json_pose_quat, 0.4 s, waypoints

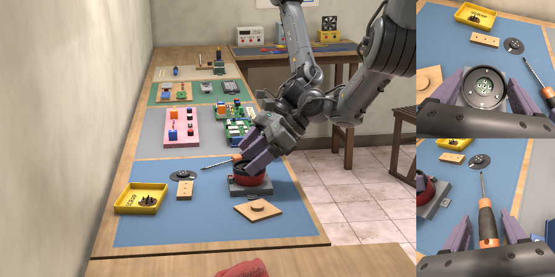R 318 -155 32, 69 33 -64, 43 -90 0, 56. L 346 31 69, 76 -4 -65, -4 -100 1, 82. Base. Camera 505 1181 544, -5 -94 -33, -100 7 -4
{"right": {"position": [0.318, -0.155, 0.032], "rotation": [0.095, -0.883, -0.199, -0.414], "gripper": 0.056}, "left": {"position": [0.346, 0.031, 0.069], "rotation": [0.012, 0.909, -0.018, 0.417], "gripper": 0.082}, "base": [0.000, 0.000, 0.000]}

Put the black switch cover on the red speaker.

{"right": {"position": [0.319, -0.156, 0.021], "rotation": [0.095, -0.884, -0.199, -0.413]}, "left": {"gripper": 0.080}}
